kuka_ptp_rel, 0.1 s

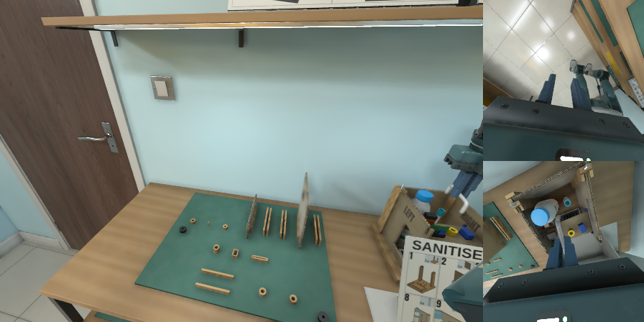R joints 87 95 -78 59 -94 99 8, 273 -726 278, 0 2 -100, -69 -72 -1, 7. L joints 142 82 -114 125 111 -108 44, 308 350 376, 0 0 -100, 0 -100 0, 31. Torso joints 447. Base. Head -24 30. Camera 112 -37 620, 79 -35 -50, -41 -91 0

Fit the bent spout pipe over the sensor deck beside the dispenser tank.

R: PTP_REL {A1 -2.00, A2 -0.33, A3 -2.15, A4 -1.93, A5 2.56, A6 -3.80, A7 -0.25}
R: GRIP(4.6)
